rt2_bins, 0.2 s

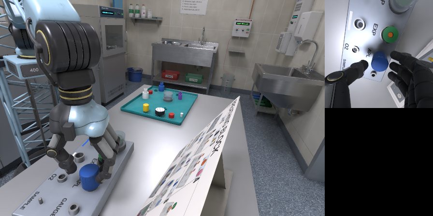R 844 -189 110, 0 0 -100, 73 68 0, 53, tips 0 -39 176, 30 36 178, 0 37 178, -30 36 178. Base. Camera 1180 -348 439, -55 72 -43, 77 63 6

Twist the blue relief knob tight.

0 128 128 128 128 128 201 166 128 128 128 128 128 128 128 128 128 128 128 128 128 128 128
